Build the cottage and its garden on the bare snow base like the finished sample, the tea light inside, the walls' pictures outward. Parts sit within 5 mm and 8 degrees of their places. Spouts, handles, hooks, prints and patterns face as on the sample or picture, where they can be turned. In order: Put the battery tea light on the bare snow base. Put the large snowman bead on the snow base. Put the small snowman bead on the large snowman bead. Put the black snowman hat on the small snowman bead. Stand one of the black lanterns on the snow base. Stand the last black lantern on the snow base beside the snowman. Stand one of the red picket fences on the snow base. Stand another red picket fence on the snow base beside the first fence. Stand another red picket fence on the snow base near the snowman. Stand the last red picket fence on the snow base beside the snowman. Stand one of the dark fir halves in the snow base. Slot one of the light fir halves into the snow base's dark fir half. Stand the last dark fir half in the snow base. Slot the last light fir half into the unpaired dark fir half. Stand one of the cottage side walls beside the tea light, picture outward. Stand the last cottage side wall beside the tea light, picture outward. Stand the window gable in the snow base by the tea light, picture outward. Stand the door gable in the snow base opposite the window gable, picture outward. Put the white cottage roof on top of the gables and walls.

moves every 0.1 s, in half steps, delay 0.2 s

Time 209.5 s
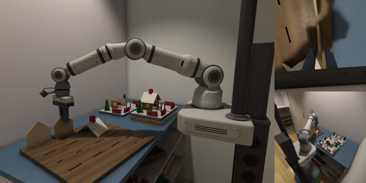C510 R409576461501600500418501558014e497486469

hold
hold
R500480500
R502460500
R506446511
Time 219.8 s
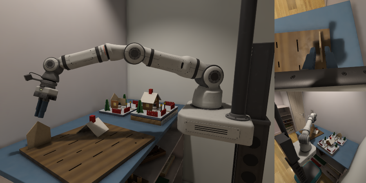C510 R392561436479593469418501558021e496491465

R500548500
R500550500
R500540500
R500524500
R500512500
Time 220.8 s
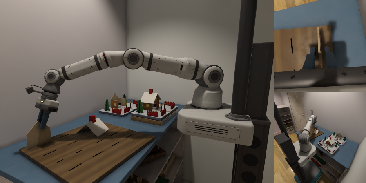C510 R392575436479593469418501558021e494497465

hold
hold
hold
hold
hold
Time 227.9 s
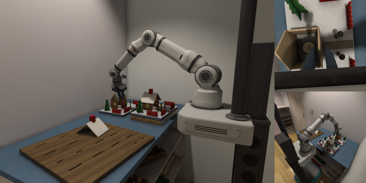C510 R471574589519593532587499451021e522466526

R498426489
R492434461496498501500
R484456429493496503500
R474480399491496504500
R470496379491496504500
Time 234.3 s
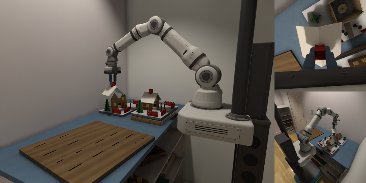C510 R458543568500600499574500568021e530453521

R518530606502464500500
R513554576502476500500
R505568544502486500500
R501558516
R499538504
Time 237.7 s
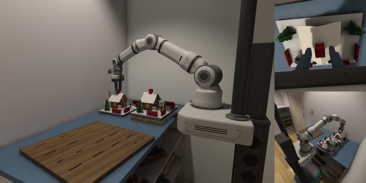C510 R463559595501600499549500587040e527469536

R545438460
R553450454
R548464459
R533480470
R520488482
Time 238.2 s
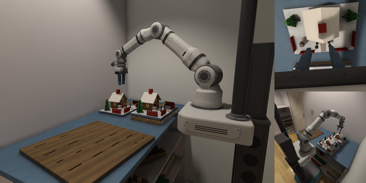C510 R472545586500600500549500587040e536452528

R510496490
hold
R500500500
hold
hold
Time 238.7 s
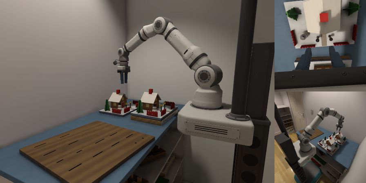C510 R475543583500600500549500587040e539449526

hold
hold
hold
hold
hold
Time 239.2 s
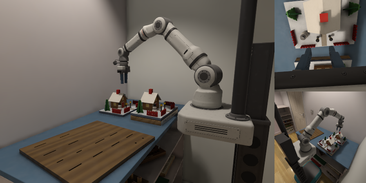C510 R475543583501600499549500587040e539449526

hold
hold
hold
hold
hold
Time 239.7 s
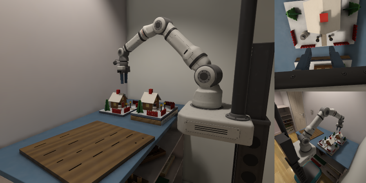C510 R475543583501600499549500587040e539449526

done
